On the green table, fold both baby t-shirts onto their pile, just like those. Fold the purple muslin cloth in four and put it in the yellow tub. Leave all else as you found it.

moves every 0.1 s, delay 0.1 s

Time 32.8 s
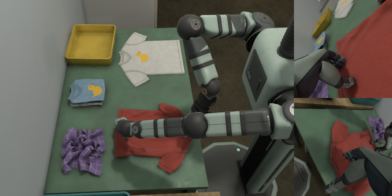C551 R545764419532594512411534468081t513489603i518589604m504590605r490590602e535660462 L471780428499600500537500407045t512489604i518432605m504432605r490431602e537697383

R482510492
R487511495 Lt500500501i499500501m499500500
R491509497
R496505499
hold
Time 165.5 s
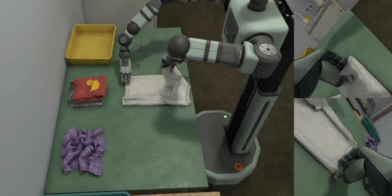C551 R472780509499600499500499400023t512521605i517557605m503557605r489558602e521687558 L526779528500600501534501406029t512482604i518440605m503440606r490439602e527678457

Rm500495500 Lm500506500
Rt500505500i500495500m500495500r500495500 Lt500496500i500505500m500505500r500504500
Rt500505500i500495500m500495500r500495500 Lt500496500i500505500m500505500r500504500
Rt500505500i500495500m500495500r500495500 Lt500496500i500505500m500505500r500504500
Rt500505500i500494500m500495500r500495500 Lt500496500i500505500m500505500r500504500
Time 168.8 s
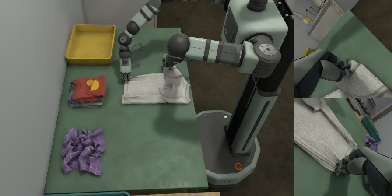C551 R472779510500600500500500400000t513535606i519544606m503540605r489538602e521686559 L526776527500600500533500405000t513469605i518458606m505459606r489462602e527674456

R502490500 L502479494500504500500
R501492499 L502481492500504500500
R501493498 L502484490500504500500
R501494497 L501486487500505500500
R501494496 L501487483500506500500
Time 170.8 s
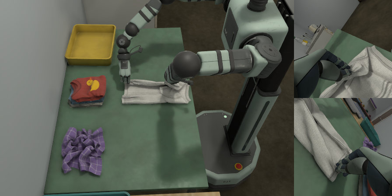C551 R472775499500600500504500400000t513535606i519544606m503540605r489538602e520685552 L527768490501599511496511401000t513469605i518458606m505459606r489462602e529668418

R502504496 L501515489507502500500
R501503498 L501512493505501500500
R501502499 L501509496504500500500
L501504498502500500500
hold
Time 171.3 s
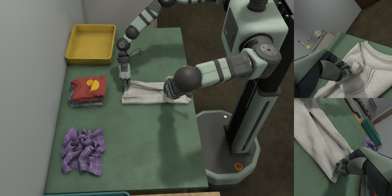C551 R472777498500600500504500400000t513535606i519544606m503540605r489538602e520687550 L527774486501598521494521402000t513469605i518458606m505459606r489462602e530675414

R502499500
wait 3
R501499501 L501499501
R501499502 L501499502
hold
hold
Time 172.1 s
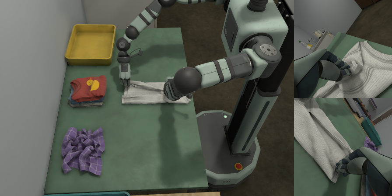C551 R472777498500600500504500400000t513535606i519544606m503540605r489538602e520687551 L527774487501598521494521402000t513469605i518458606m505459606r489462602e530675414

hold
hold
R502499499 L501500503
L501501505
R502500498 L501501506500499500500
R501500498 L500500506
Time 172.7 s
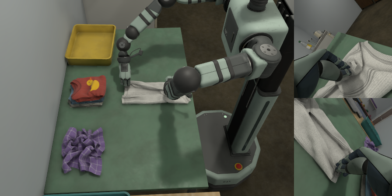C551 R472777498500600500504500400000t513535606i519544606m503540605r489538602e520687550 L527775488501598521494521402000t513469605i518458606m505459606r489462602e529676414

R501500498 L500500506
L501501506500499500500
R502499499
hold
hold
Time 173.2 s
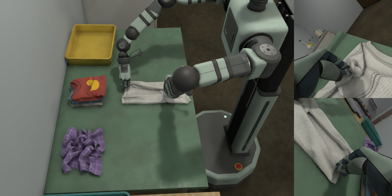C551 R472778497500600500504500400000t513535606i519544606m503540605r489538602e520687550 L527775490501598521495521402000t513469605i518458606m505459606r490462602e529677416

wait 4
Rt503530486i497483492m501496497r500504501 Lt503474487i498514493m499506495r499496501
R501499499t501506497i499501499m500510500r498516502 L501499499t501495497i500497499m499490500r499485502
R501499498t500482499i499517500m500524500r499527502 Lt500516500i500481500m499476501r500474501
R502499497t500476499i500523499r501525499 L501499498499500501500t499523501i499478500m500475501r499474500
R502499498t500473499i499523499r501515498 L501500497t500524501i498480500m500483499r501484499
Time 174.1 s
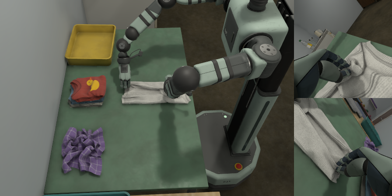C551 R472778496500600500504500400010t513531605i518552606m503555606r488557604e520687549 L527775490501598521495521402013t513473604i518449606m503445607r489444604e529676416

R502499497t500485499i499512499m500509500r501507498 L501500497499500500500t500512500i499488499m500491498r501492498
R501498497 L501499497499500500500m500497499
R501498496t500499500i500499500 L501498497499500500500t500499500
R502498496i500499500 L501499496499500500500t500499500
R502499495 L501499496498500500500
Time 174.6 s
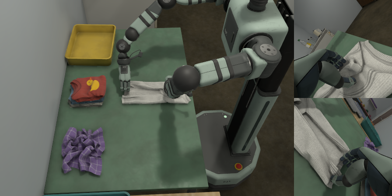C551 R472777494500600500504500400044t513511604i518568605m503568605r489568602e520687548 L527775488501598519495519402044t513489605i517432605m503432605r490432602e529675415

R502499495 L501499495
R502499494 L501499495498500500500
R502498494 L501499494
R502497492 L501498492498500500500e502497495
R501497489500501500500 L501498489498500501500e503497493
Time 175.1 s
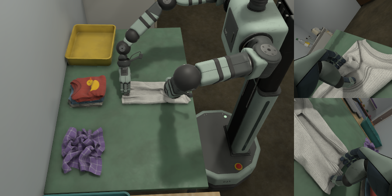C551 R473777491500600500504500400044t513511604i518568605m503568605r489568602e520687546 L527775485501599516495516401044t513489605i517432605m503432605r490432602e529673415

R501497486500502500500 L501498486497499501500e504495491
R502496486500502500500 L502498484497499500500e504494492
R502493491500503501500 L501495483497498500500
R503490496500505501500 L500492483497497500500
R503483500500507500500e498488510 L500485483496494500500
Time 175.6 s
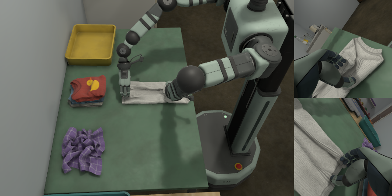C551 R473775485500600500499500400044t513511604i518568605m503568605r489568602e520687543 L527773476500599511498511401044t513489605i517432605m503432605r490432602e532670410

R504477501500509500500 L499478484496491500500
R505477501500510500500 L497478484496489500500
R506480502500511500500 L495481484497489500500
R506484506500511500500 L493485485498489499500
R505485511500511500500 L489487486498488499500
